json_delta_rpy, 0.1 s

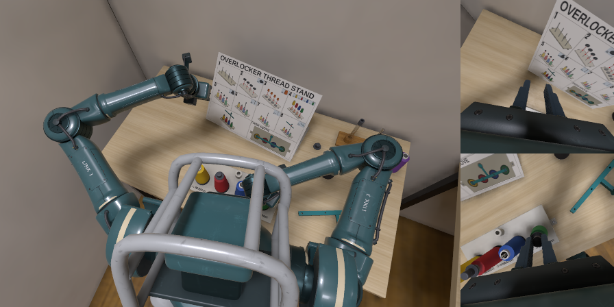R 279 -56 151, 28 -13 -95, -41 -91 1, 17. L 529 224 271, 47 1 -88, 1 -100 0, 29. Base. Camera 19 -44 963, 41 15 -90, 24 -97 -5

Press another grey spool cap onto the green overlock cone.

{"right": {"position": {"x": -0.2, "y": 0.0, "z": -3.1}, "grip": 0.00}}
